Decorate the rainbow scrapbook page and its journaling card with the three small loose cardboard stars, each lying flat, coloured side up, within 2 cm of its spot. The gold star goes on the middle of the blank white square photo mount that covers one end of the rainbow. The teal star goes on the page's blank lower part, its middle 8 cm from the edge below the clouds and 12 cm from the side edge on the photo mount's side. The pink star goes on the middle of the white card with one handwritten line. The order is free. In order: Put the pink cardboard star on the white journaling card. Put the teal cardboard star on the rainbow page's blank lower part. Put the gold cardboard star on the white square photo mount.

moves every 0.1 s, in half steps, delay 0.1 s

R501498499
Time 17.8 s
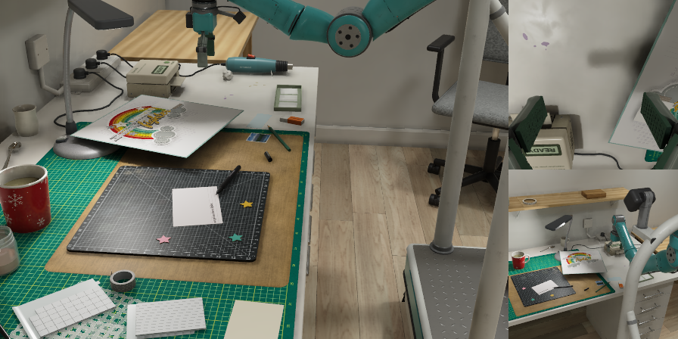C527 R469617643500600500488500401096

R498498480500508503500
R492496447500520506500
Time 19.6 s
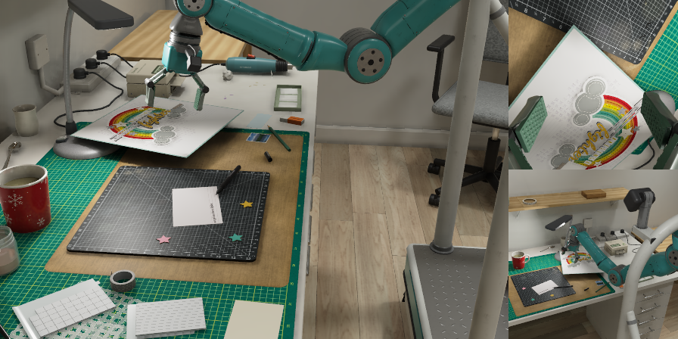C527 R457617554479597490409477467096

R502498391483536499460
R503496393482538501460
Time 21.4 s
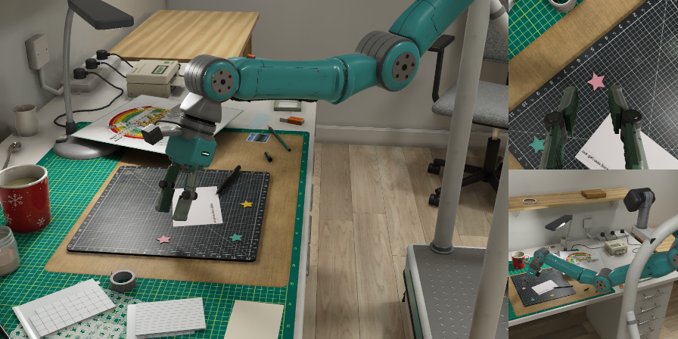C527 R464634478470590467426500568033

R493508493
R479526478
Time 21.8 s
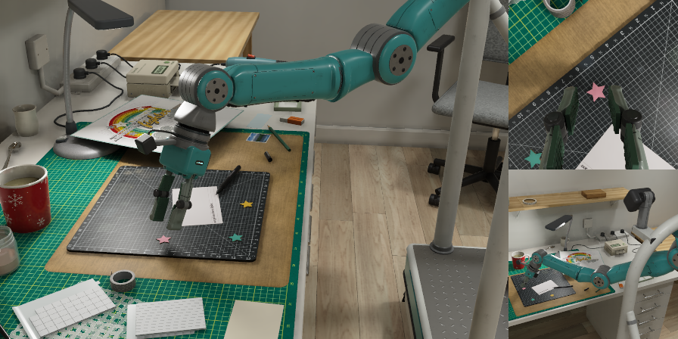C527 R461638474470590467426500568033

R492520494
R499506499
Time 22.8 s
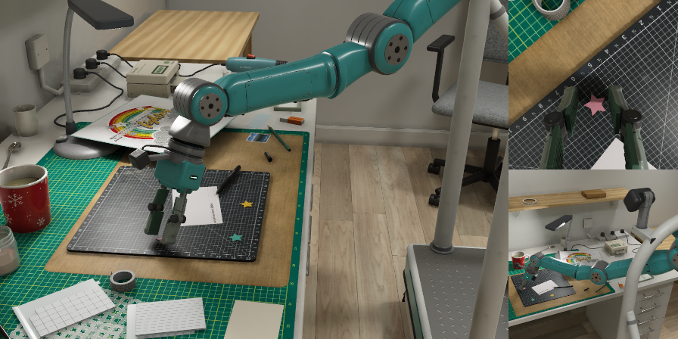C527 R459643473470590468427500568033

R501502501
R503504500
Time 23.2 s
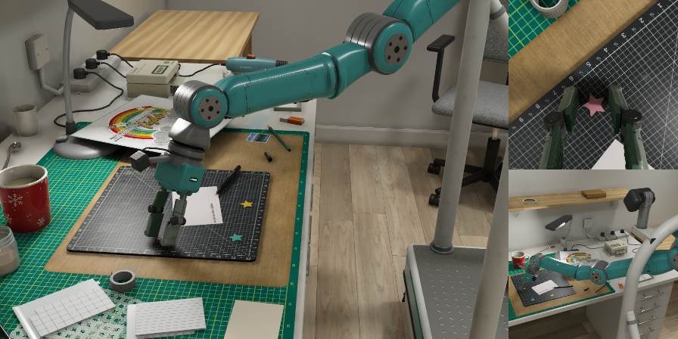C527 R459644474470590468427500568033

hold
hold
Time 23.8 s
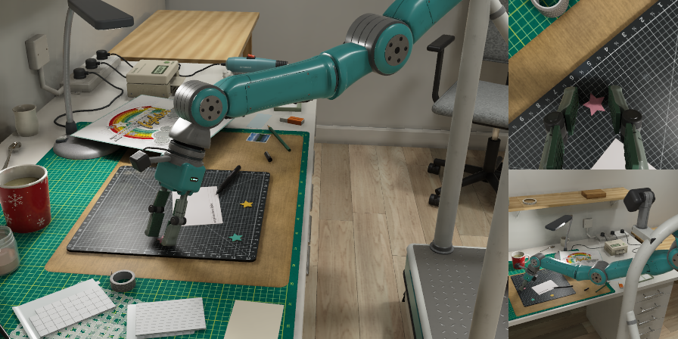C527 R459644474470590468427500568033

R501498501
R501502501
hold
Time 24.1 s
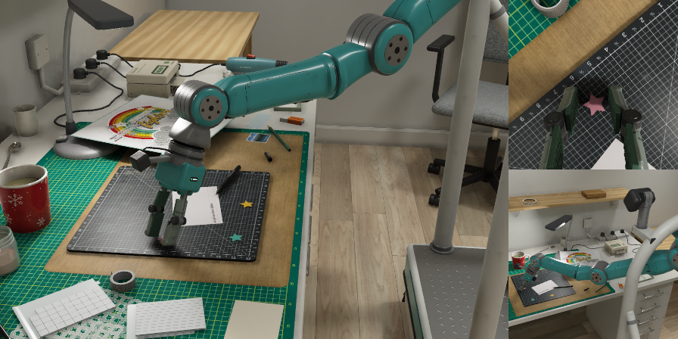C527 R459644474470590468427500568033

hold
R503502503500500500490
hold
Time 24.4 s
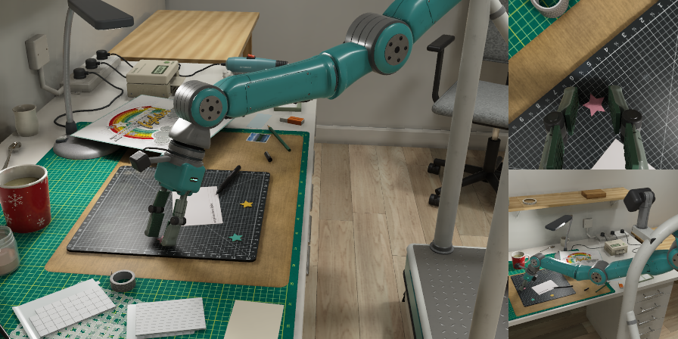C527 R459644474470590468427500568033

hold
R504502502500500500493
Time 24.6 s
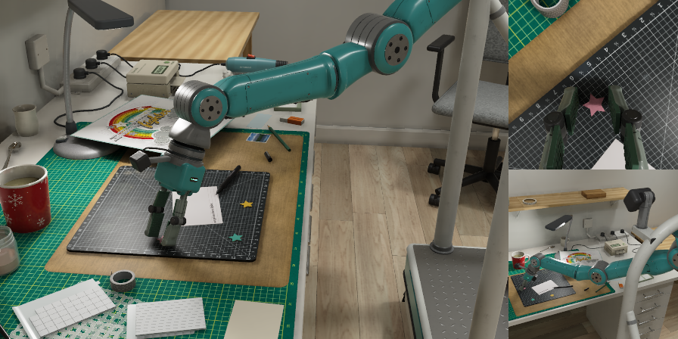C527 R459644474470590468427500568031

hold
hold
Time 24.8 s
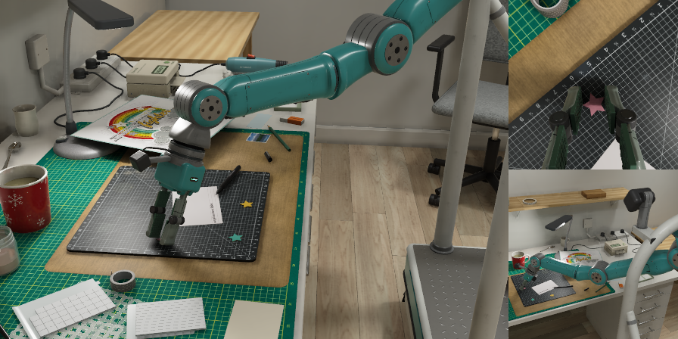C527 R459644474470590468427500568025

hold
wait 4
R503486503
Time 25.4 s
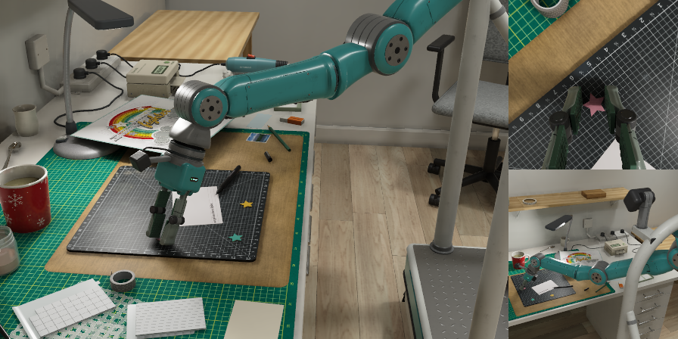C527 R459644474470590468427500568025

R503470503
R501448501
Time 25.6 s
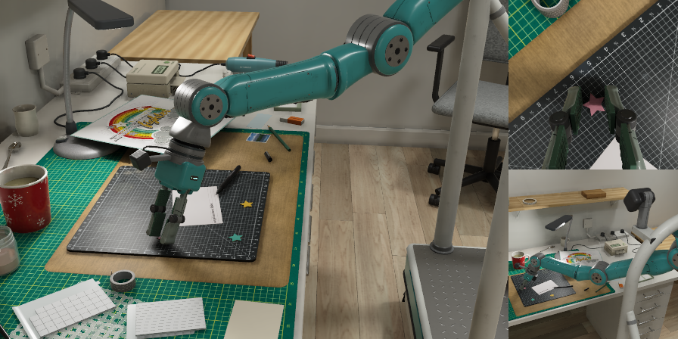C527 R459642474470590468427500568025

R503444500
R503462500
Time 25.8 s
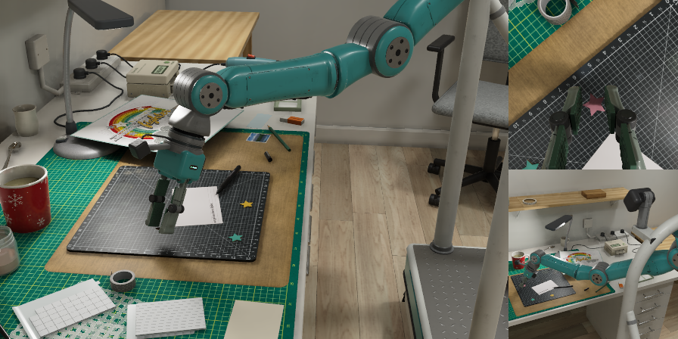C527 R459636474470590468427500568025

R501486501
hold
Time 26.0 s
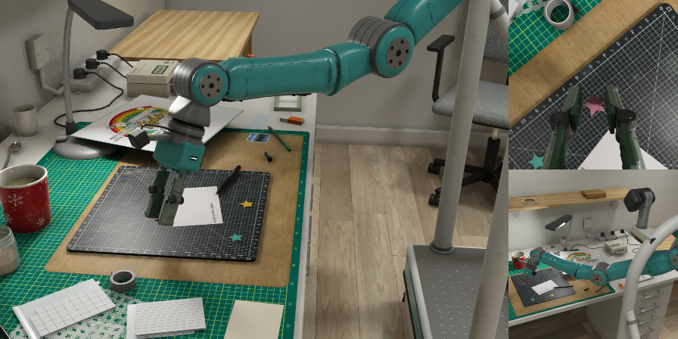C527 R460634474470590468427500568025

hold
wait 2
R504494502
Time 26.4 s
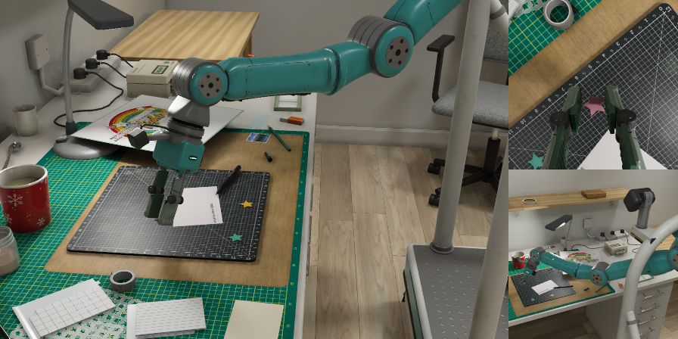C527 R459634474470590468427500568025

R504492502
hold
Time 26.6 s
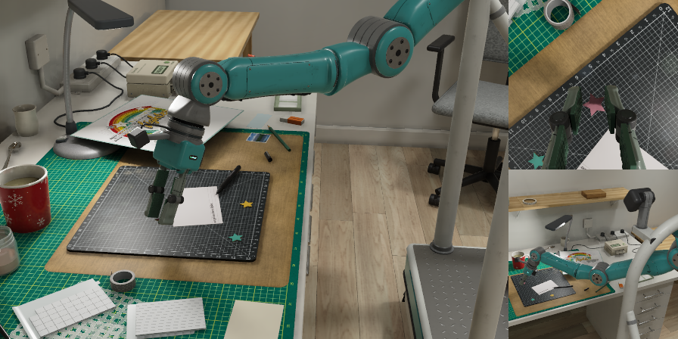C527 R460633474470590468427500568025

hold
hold
R512498527500502500500
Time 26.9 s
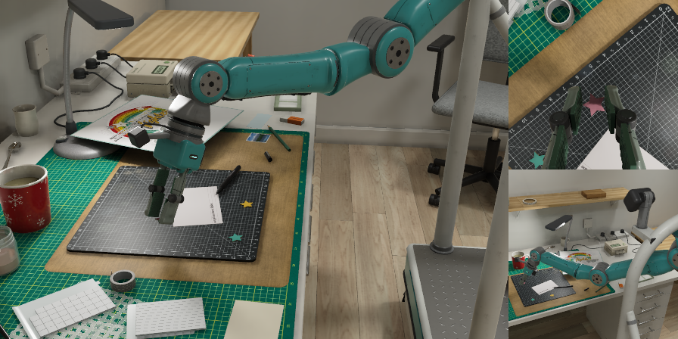C527 R460633474470590468427500568025

R522500553500506500500
R527504570500508500500
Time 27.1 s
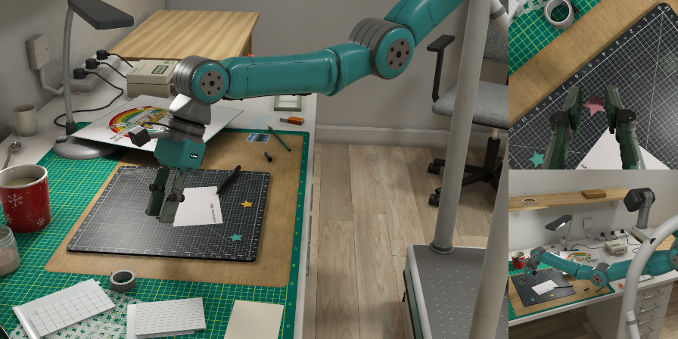C527 R460633476470590468427500569025

R530502576500508500500
R529504577501510499500
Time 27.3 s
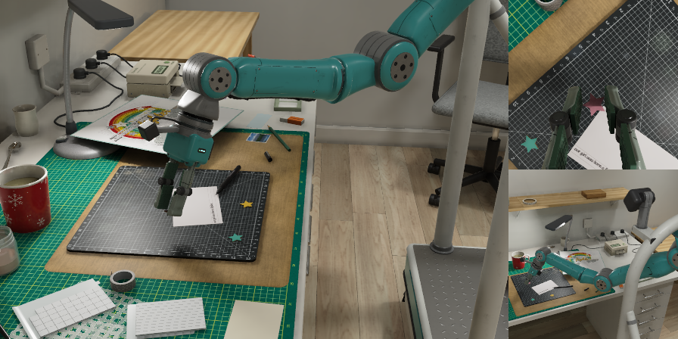C527 R463634483469590469429500571025

R527504570501510499500
R524506560501508499500
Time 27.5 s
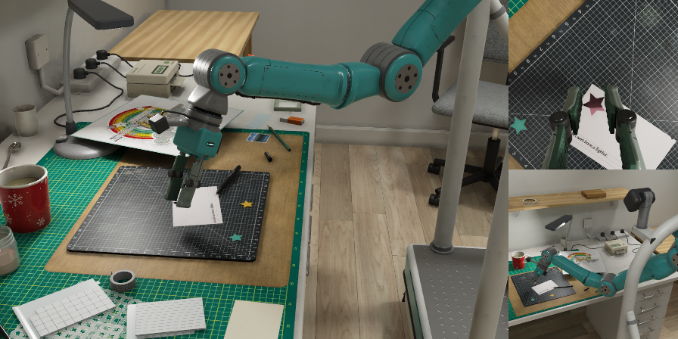C527 R466634491468590470432500573025

R520510553501506499500
R516518540501506499500
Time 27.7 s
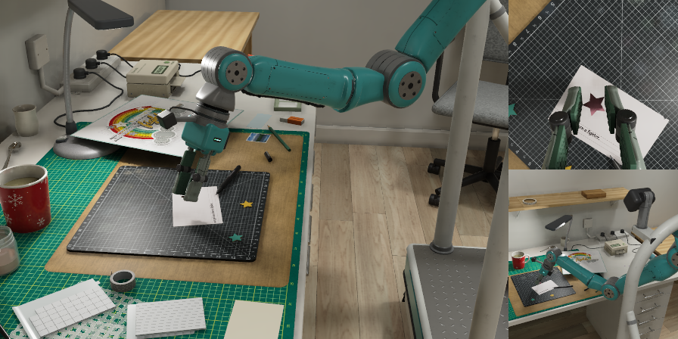C527 R469635498467590471434500575025

R510524526
R505526514500502500500
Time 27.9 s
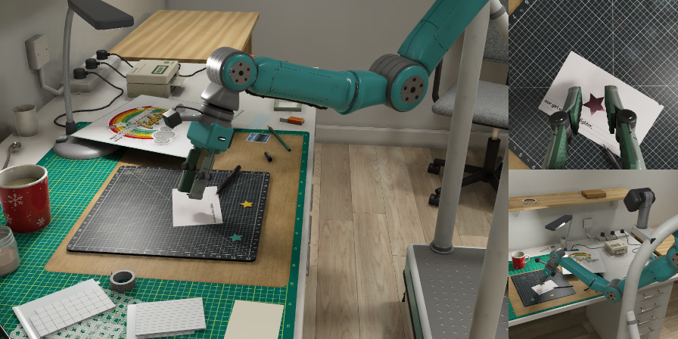C527 R470637502467590472436500577025

R503522506
R503514503
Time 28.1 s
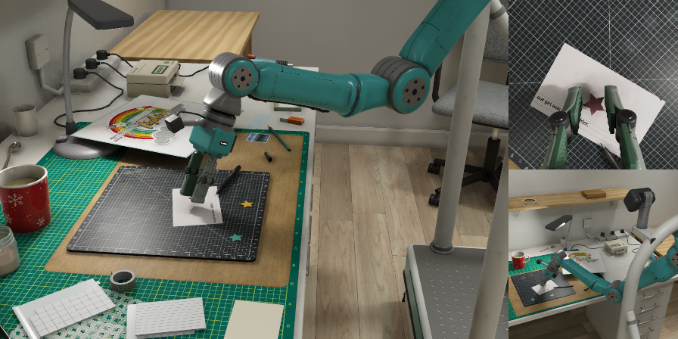C527 R471641504467590473436500577025

R501506501500500500508
hold
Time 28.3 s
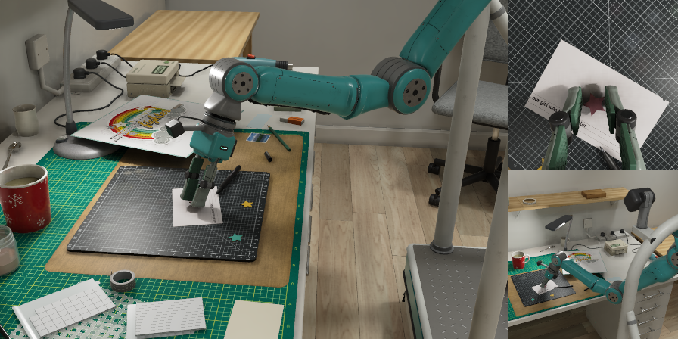C527 R471643504467590473437500577025

hold
R503498500
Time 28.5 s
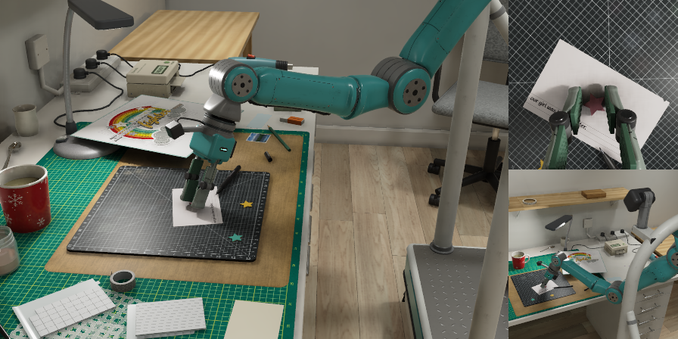C527 R471643504467590473437500577025

hold
hold
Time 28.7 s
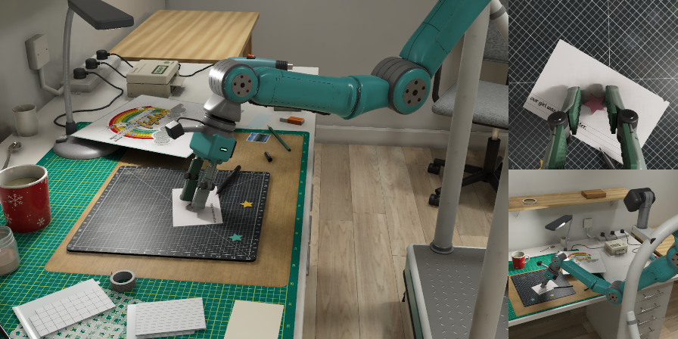C527 R471643504467590473437500577032

hold
hold
R506474495
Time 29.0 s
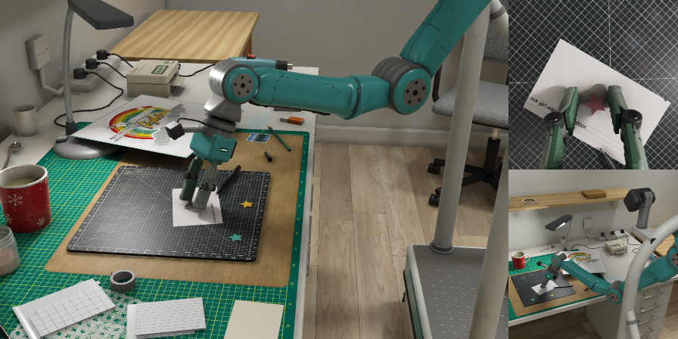C527 R471643504467590473437500577033

R513454482500498500500
R531460454500494500500
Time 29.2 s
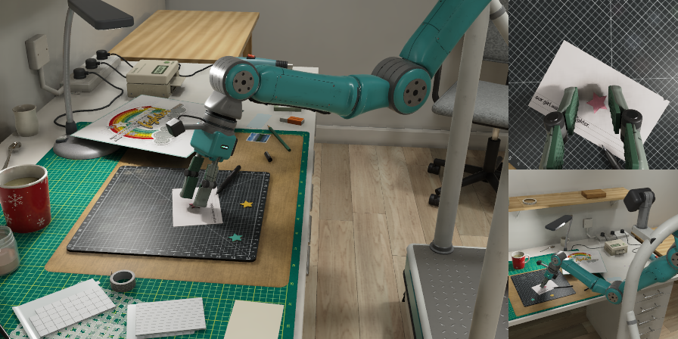C527 R472640503467590472436500577033

R549478432500490500500
R559490417500488500500
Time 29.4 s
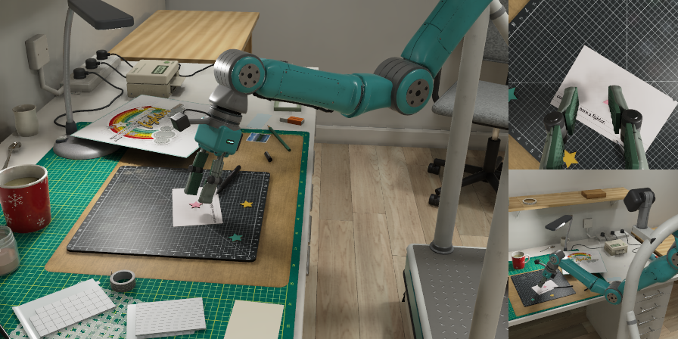C527 R476637497468590472434500575033

R559496414500488500500
R556504420500488500500
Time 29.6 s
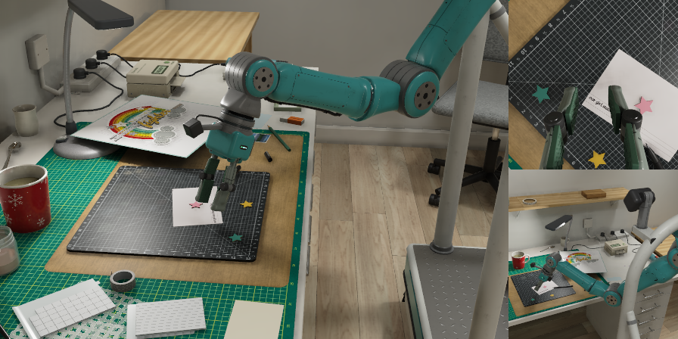C527 R482636488469590470431500572033

R549510429499490501500
R534520454499494501500
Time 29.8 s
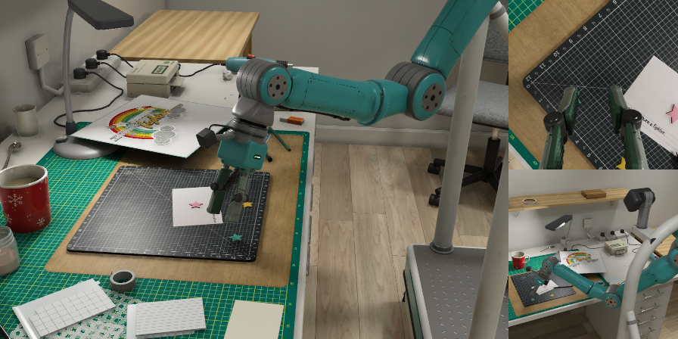C527 R488637479470590469428500569033

R519526479
R506518495
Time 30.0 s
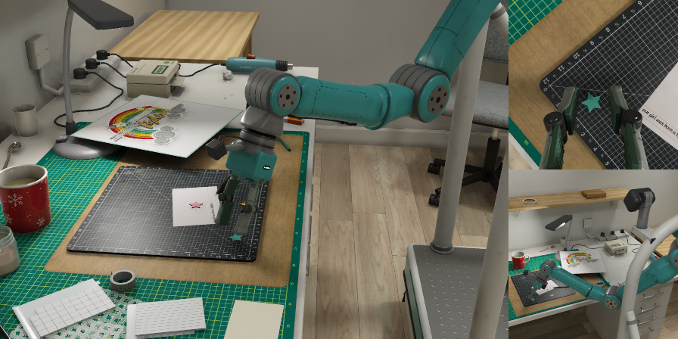C527 R490640475470590469427500568033

R503504500
hold
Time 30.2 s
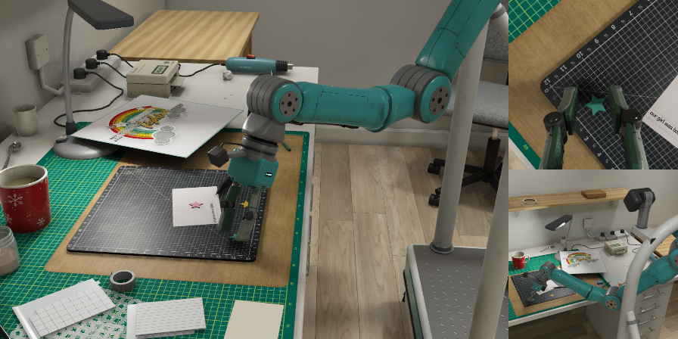C527 R491642474470590469427500568033

hold
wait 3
R500496503
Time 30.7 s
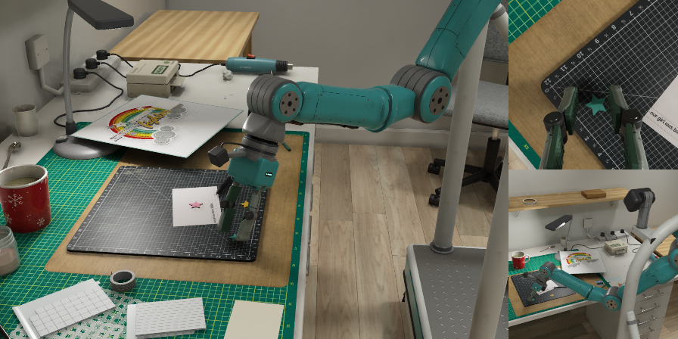C527 R491642474470590468427500568033

hold
R500498503
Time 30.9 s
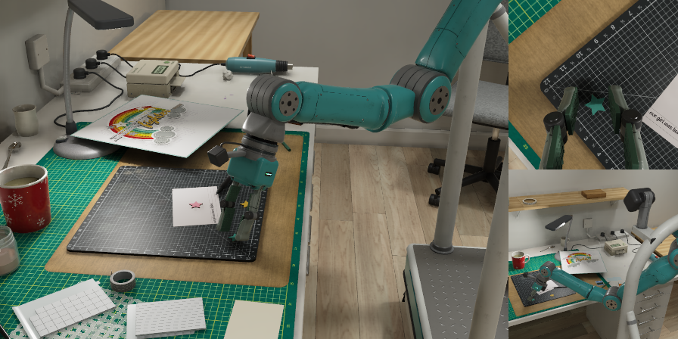C527 R491642474470590468427500568033

hold
hold
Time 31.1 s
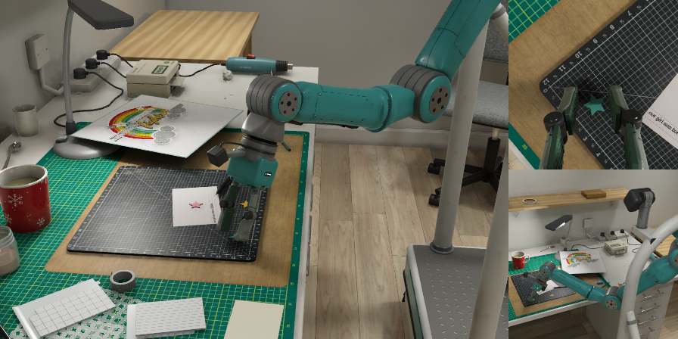C527 R491642475470590468427500568033

R503502503
R503508503
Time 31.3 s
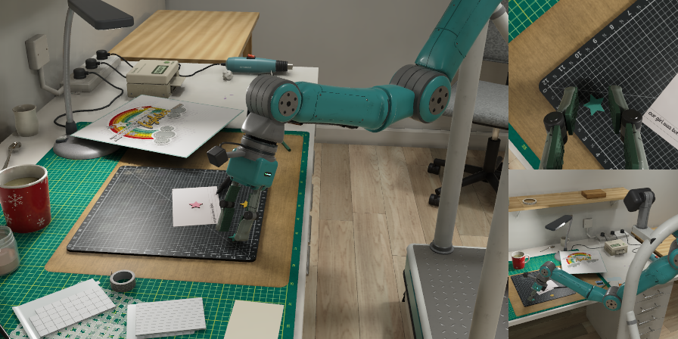C527 R491642475470590468427500568033

R503510503
R503506503
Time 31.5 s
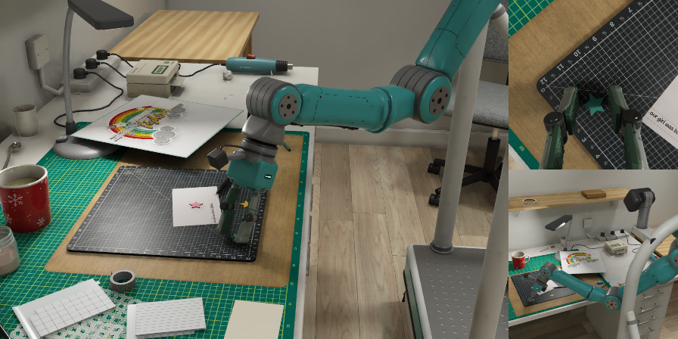C527 R491644475470590468427500568033

hold
R503502500
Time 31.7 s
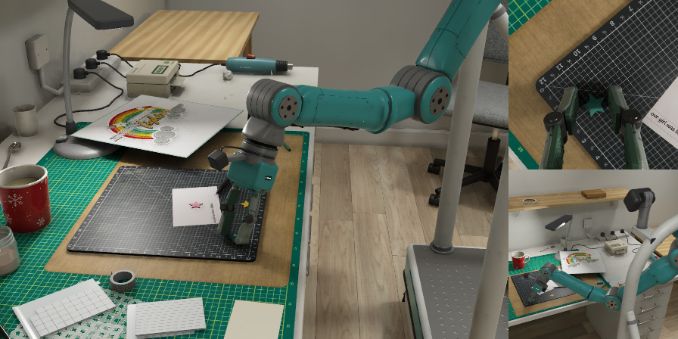C527 R491644475470590468427500568033

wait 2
R504498502
R504494502
hold
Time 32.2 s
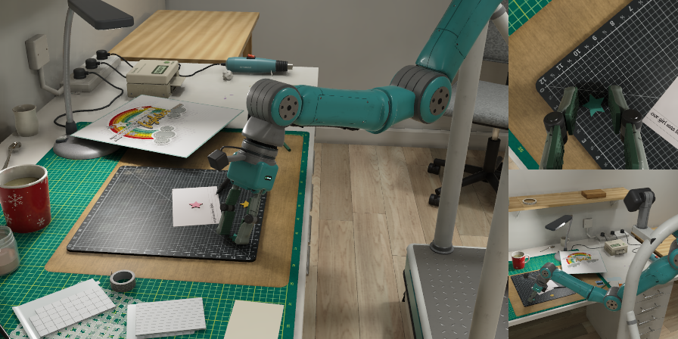C527 R491644475470590468427500568033

hold
R501500501
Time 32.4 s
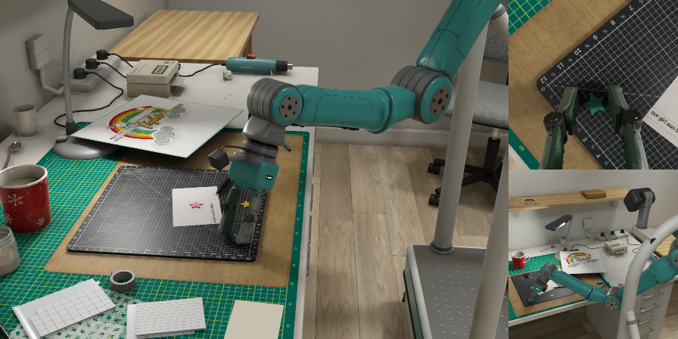C527 R491644475470590468427500568033

R501504501
hold
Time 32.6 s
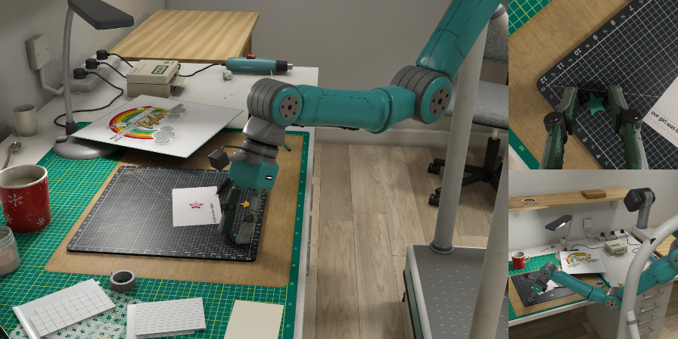C527 R491644475470590468427500568033

hold
R501502501501500499490
hold
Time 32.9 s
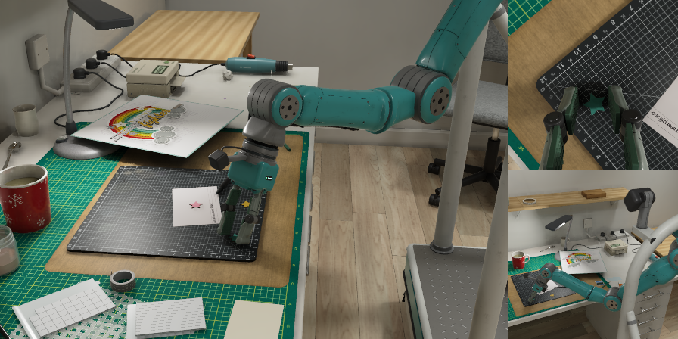C527 R491644475470590468427500568033

hold
hold
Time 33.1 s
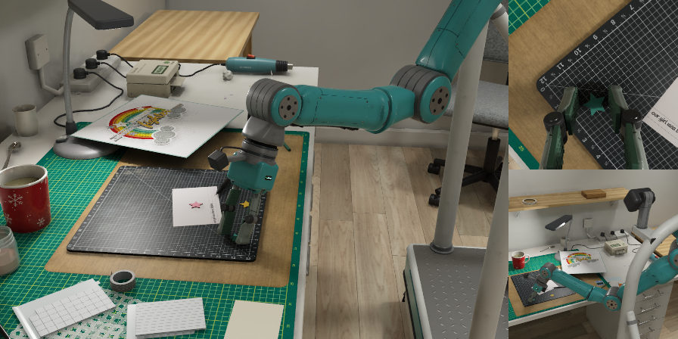C527 R491644475471590469427500568033

R501502501500498500494
hold
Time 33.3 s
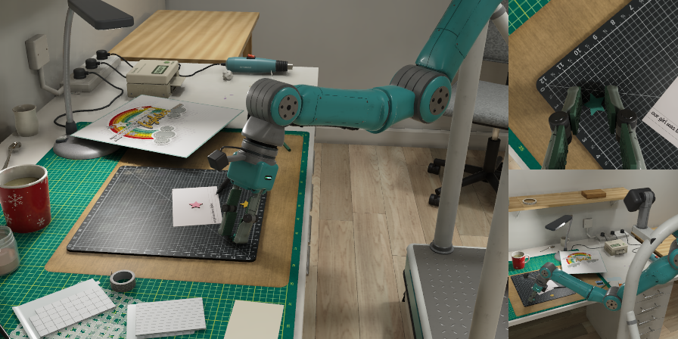C527 R491644475471590469427500568025

R501502501500500500497
hold
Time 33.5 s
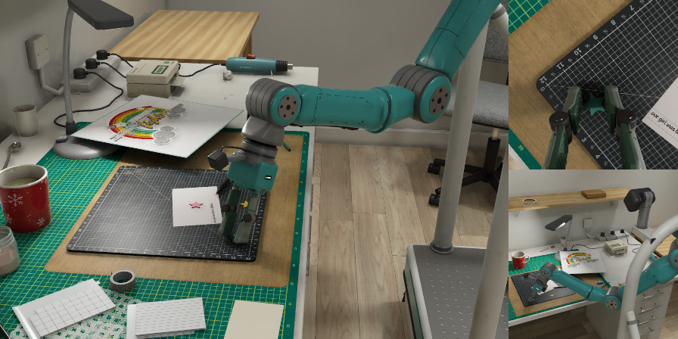C527 R491644475471590468426500568025

R503502500500500500496
R503502500500500500509
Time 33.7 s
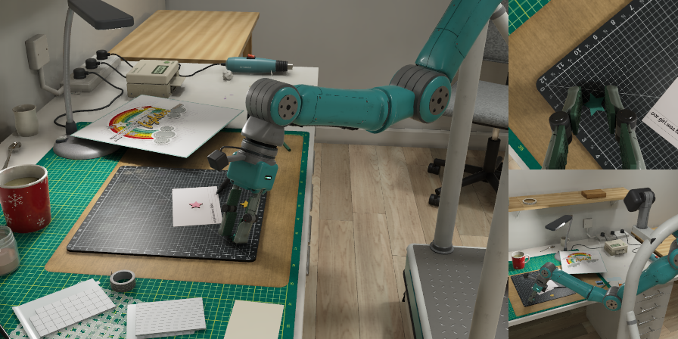C527 R491644475471590469426500568025

hold
hold
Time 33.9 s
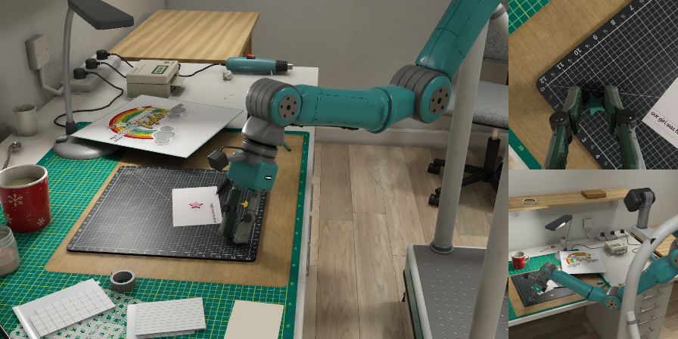C527 R491644475471590469426500568024

hold
hold
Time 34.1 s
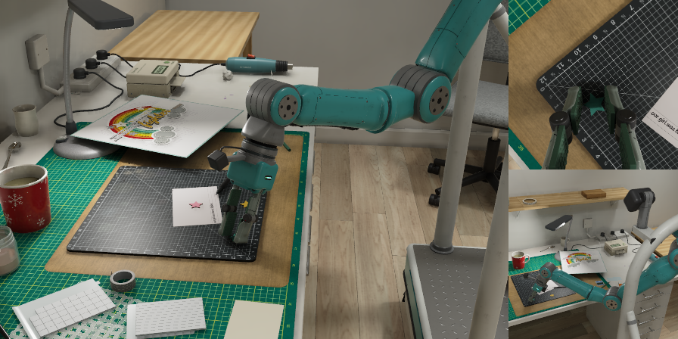C527 R491644475471590469426500568025

R501502501
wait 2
R501486501
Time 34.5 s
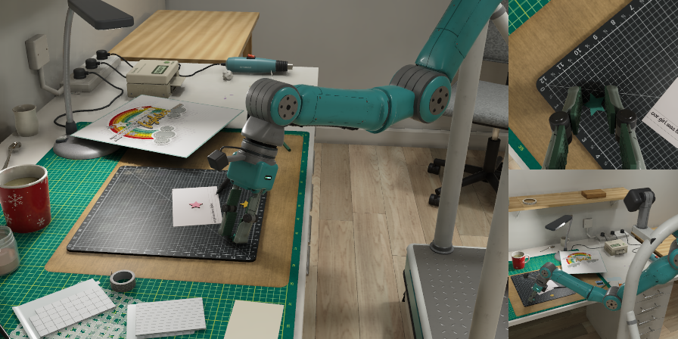C527 R491644475471590469426500568025

R503470500
R503450500
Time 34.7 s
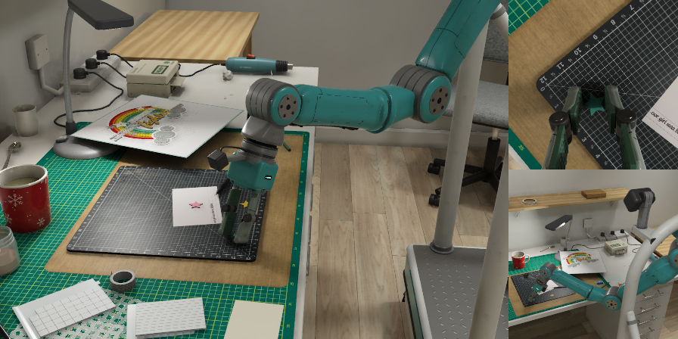C527 R491643475471591469426500568025

R501444501
R501460501
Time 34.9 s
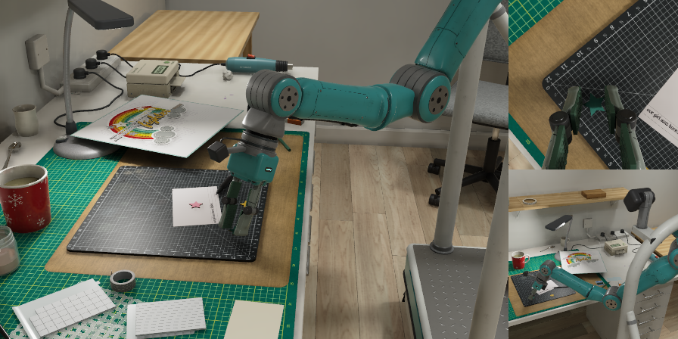C527 R491638475471590469426500568025

hold
hold
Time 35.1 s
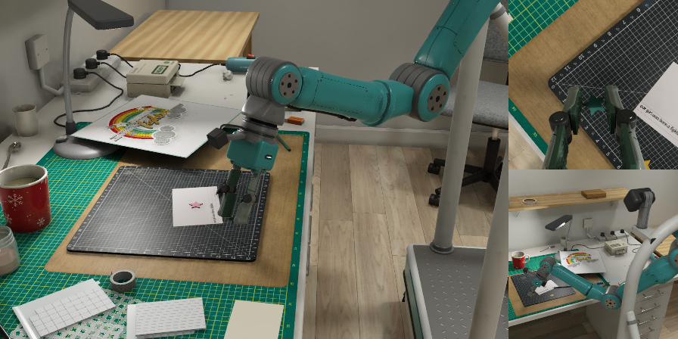C527 R491634475471590469426500568025

hold
R501496501
hold
R503496500
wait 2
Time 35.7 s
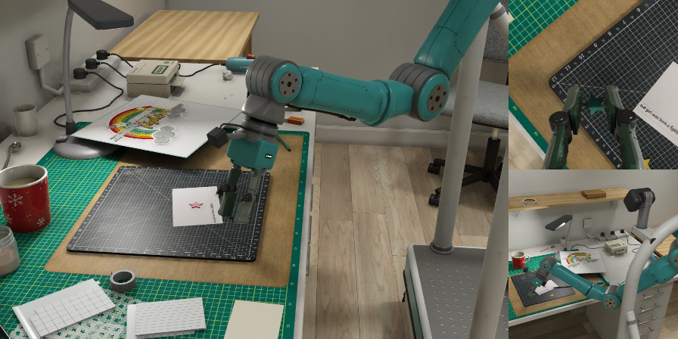C527 R491634475471590469426500568025

hold
R493494531499504501500
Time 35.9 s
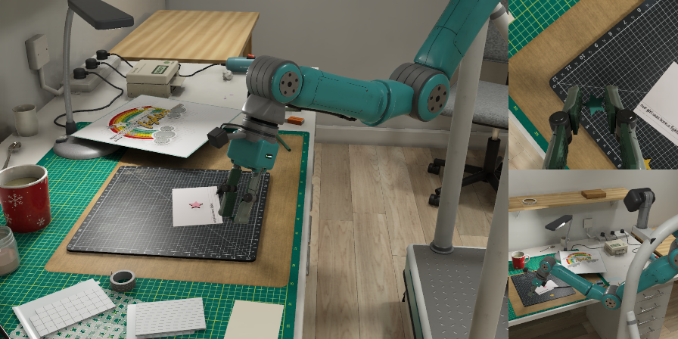C527 R491634475471590469426500568025

R485490566499508501500
R480488590500512500500
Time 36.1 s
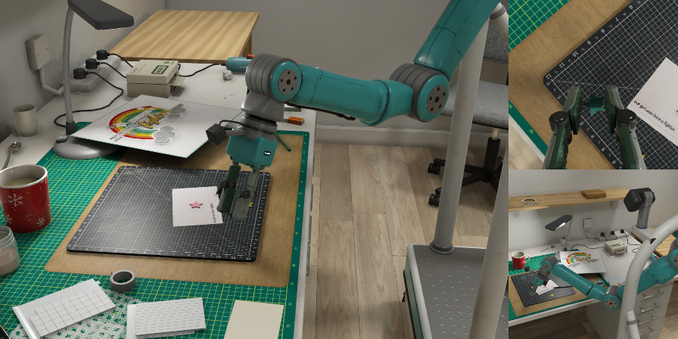C527 R490633479470590469428500569025

R477488598501514499500
R475488602501514499500
